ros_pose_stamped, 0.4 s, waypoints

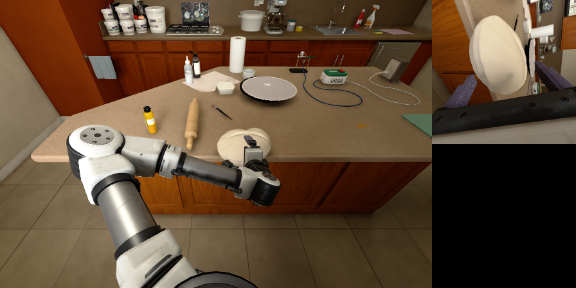R 718 -107 1013, 92 2 -40, 40 1 92, 110. Base. Head 0 42. Camera 254 0 1479, 74 0 -67, 0 -100 0
pose: {position: {x: 0.7181, y: -0.1075, z: 1.0134}, orientation: {x: 0.584, y: 0.599, z: 0.392, w: 0.382}}
gripper: {position: 0.1096}
base: {forward: 0.0000, left: 0.0000, turn_left: 0.000}
head: {pan: 0.000, tilt: 0.732}

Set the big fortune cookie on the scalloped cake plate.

pose: {position: {x: 0.7242, y: -0.1073, z: 0.9662}, orientation: {x: 0.524, y: 0.539, z: 0.471, w: 0.461}}
base: {forward: 0.0002, left: -0.0002, turn_left: 0.000}
